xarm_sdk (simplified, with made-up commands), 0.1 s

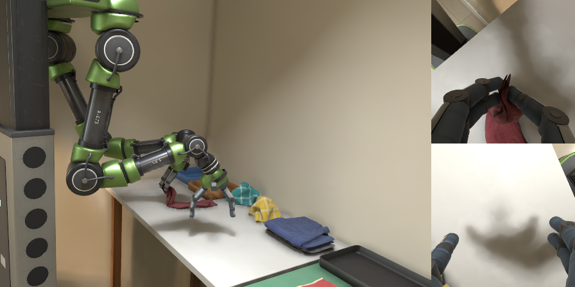R 360 -370 893, 1 0 -100, -77 64 -1, 118, tips 0 -68 146, 12 68 147, -12 67 147. L 420 -30 883, -26 37 -89, 86 51 -4, 2, tips 0 11 146, 12 -8 148, -12 -8 148. Base. Camera -501 -1237 1376, 69 70 -20, 72 -69 6
right.set_servo_cartesian([359.8, -370.2, 892.8, -179.7, 0.1, -129.6])
right.set_gripper_position(798)
right.move_thumb(0.0, -68.3, 145.7)
right.move_index(11.5, 67.7, 146.7)
right.move_middle(-11.5, 66.6, 146.8)
left.set_servo_cartesian([420.2, -29.6, 882.6, -177.6, -27.0, 119.7])
left.set_gripper_position(16)
left.move_thumb(0.0, 11.2, 146.1)
left.move_index(11.5, -8.3, 147.7)
left.move_middle(-11.5, -8.2, 147.6)
base.move(0.0, 0.0, 0.0)

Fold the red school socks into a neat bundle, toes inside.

right.set_servo_cartesian([359.8, -370.4, 892.8, -179.6, 0.1, -129.6])
right.set_gripper_position(797)
right.move_thumb(0.0, -68.4, 145.0)
right.move_index(11.5, 67.0, 146.4)
right.move_middle(-11.5, 67.0, 146.7)
left.set_servo_cartesian([408.7, -14.0, 879.8, -177.9, -24.6, 119.9])
left.set_gripper_position(0)
left.move_thumb(0.0, -3.0, 139.7)
left.move_index(11.5, 3.1, 142.8)
left.move_middle(-11.5, 3.3, 142.8)
base.move(0.0, -0.2, 0.0)
